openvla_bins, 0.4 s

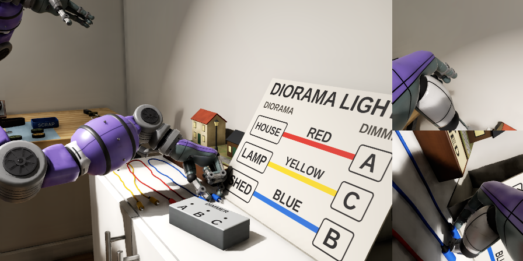R 39 144 939, 35 88 -32, 88 -19 44, 8, tips 12 30 124, 15 63 125, 6 44 74, -10 40 66. L -352 -334 1256, 78 62 -3, -30 33 -89, 96, tips 15 12 123, 21 -106 124, 4 -106 125, -13 -107 122. Base. Camera 1159, 0 -98 -22

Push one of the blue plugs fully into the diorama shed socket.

128 128 128 128 128 128 1 127 134 127 129 123 128 128 128 128 128 128 128 128 128 128 128 128 128 255 128 128 128 128 128 128 128 128 128 128 128 128 128 128 128
